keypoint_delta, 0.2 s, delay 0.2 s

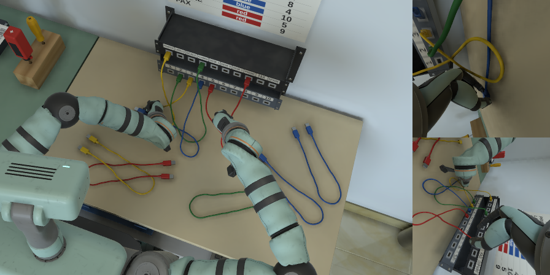R 102 975 504, 43 74 51, -76 0 65, 14, tips 13 21 105, 13 58 106, 5 37 62. L -168 1206 654, -68 66 31, -41 0 -91, 4, tips 13 -27 104, 14 -50 105, 5 -37 62. Base. Camera 1219, 3 91 42, 100 -3 0

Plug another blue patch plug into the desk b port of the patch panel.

R500500500497500503503500497t501499500i500500500m500500500 L503426466508502515506502505t501488497i502513496m500500496 B500500500
